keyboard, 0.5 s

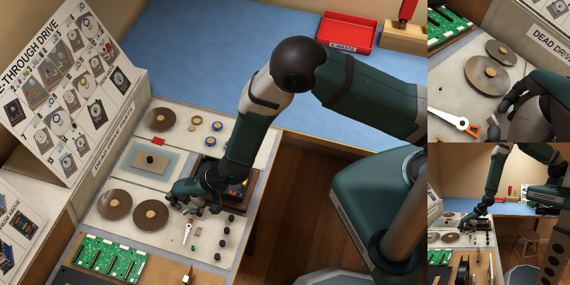R -74 1136 665, -6 99 -13, -92 0 40, 12, tips 17 28 107, 18 65 108, 6 44 74. Base. Camera 1145, 0 79 62, 100 0 0

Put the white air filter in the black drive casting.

> f1 x7 thumb 1 5 0 index 1 -5 0
